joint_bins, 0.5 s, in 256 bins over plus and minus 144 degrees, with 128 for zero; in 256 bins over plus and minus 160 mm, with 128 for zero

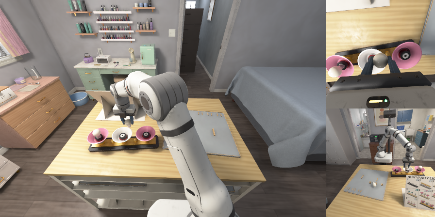R joints -40 33 85 -1 62 40, 517 380 989, 0 -1 -100, 1 -100 1, 41. Torso joints 471. Base. Camera 9 153 1514, 78 2 -63, 3 -100 0

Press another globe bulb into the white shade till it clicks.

125 130 125 128 129 127 79 128 128 128 128
